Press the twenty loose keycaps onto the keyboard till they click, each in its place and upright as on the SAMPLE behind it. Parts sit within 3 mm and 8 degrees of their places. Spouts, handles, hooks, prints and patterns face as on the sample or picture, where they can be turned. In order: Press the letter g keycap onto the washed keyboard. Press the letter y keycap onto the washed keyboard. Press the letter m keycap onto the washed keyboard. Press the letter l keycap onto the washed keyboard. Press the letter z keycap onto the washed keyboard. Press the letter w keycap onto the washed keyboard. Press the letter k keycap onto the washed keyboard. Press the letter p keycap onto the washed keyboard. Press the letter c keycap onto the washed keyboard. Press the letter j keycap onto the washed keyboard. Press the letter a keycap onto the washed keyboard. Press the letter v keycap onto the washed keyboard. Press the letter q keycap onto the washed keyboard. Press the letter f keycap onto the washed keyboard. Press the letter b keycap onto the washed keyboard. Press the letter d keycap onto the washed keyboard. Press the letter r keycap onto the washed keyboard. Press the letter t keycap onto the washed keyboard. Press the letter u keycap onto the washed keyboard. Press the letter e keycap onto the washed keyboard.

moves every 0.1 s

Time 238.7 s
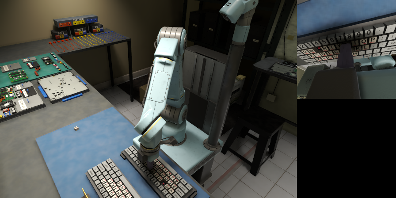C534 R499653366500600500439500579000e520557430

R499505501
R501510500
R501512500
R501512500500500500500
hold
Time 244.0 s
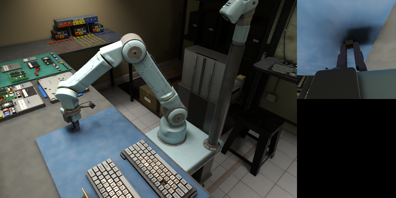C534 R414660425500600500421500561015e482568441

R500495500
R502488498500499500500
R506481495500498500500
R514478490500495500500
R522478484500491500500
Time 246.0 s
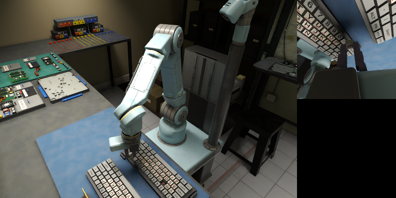C534 R484647374500600500404500473015e517556436

R542500469500484500500
R542501469499484500500
R542502470499484500500
R538505472500485499500
R530508478500489499500
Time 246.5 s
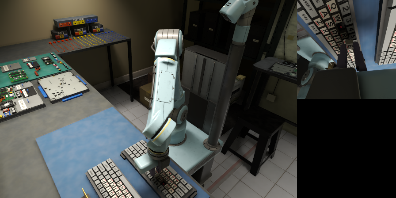C534 R508649356500600500417500444015e517558428

R521508484500492500500
R514505490500495500500
R507503495500497500500
hold
hold
R500500500
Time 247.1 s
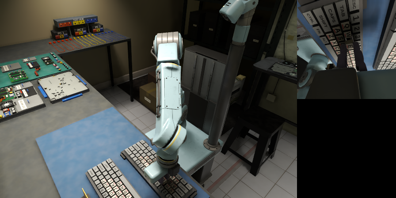C534 R513651352500600500421500438015e516560423

hold
R500502500
R500506500
R500508500
R500507500
R500505500
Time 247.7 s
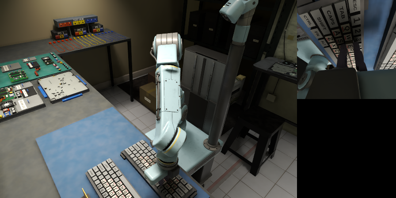C534 R513654352500600500421500438015e515560422

hold
R500501500500500500505
hold
hold
hold
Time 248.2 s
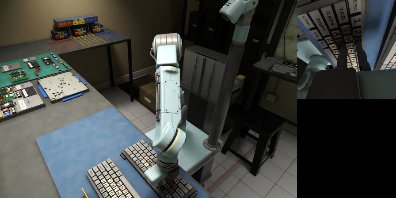C534 R513654352500600500421500438020e515560421

hold
R501499500
R501498500
R500496500
R497496499500500500480
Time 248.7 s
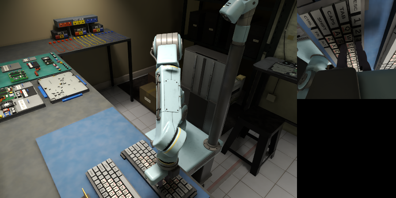C534 R513653352500600500421500438020e516560422

R495498496
R495502496
R497505498
R499507500
R500511500
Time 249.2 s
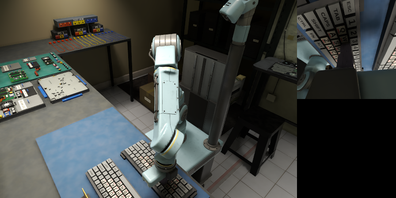C534 R511655351500600500421500438000e514561420

R500512500
R500512500
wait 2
R500501500
R500491500500500499540
R500485501500500500540
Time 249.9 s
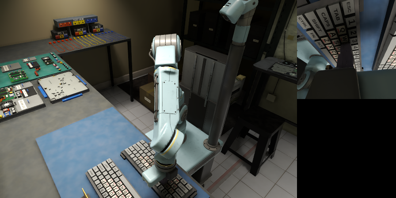C534 R511653351500600500421500438000e515561421

R499483502500500500540
R498478502500500500540
R496472505500500500540
R495469506500500500539
R494469508
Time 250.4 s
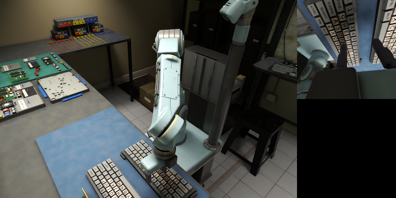C534 R510642353500600500421500438055e518558428

R493469509
R493470509
R493472509
R494476508
R495484506
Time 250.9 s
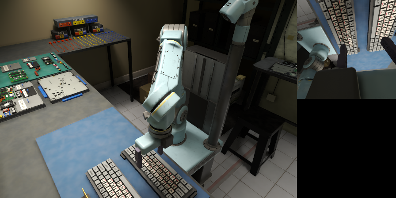C534 R506625358500600500421500438072e522556436

R496490504
hold
R500499500
hold
R500500500
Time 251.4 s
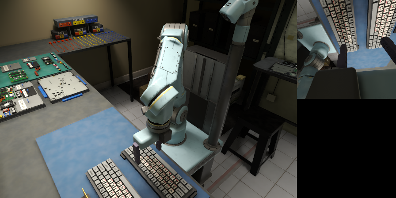C534 R505622359500600500421500438072e523556437

hold
hold
hold
hold
hold
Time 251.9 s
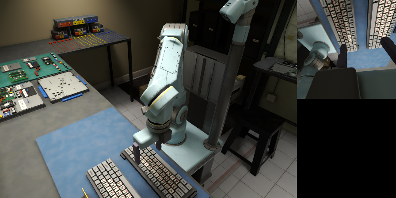C534 R505622359500600500421500438072e523555437

hold
hold
hold
hold
hold
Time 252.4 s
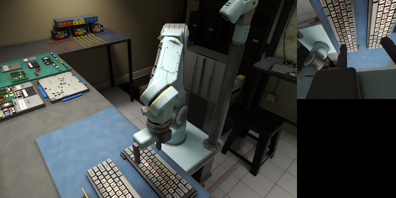C534 R505622359500600500421500438072e523555437

done
